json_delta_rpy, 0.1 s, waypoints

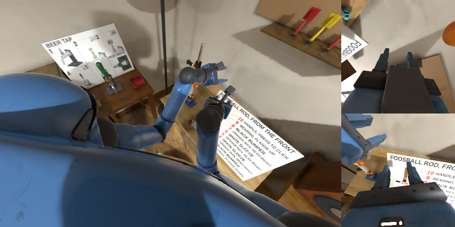R 468 -65 296, 84 -22 -50, -17 -98 13, 46. L 608 -31 325, 71 -63 -31, 66 45 60, 49. Base. Camera 90 27 731, 44 20 -87, 41 -91 0

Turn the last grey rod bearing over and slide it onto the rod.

{"right": {"position": {"x": 0.1, "y": 0.2, "z": 0.5}, "rotation": {"roll": 0.3, "pitch": 0.5, "yaw": 0.5}}, "left": {"position": {"x": 58.7, "y": -30.3, "z": -15.9}, "rotation": {"roll": -5.3, "pitch": 8.2, "yaw": 8.0}}, "base": {"forward": -0.5, "left": 0.0, "turn_left": -0.1}}
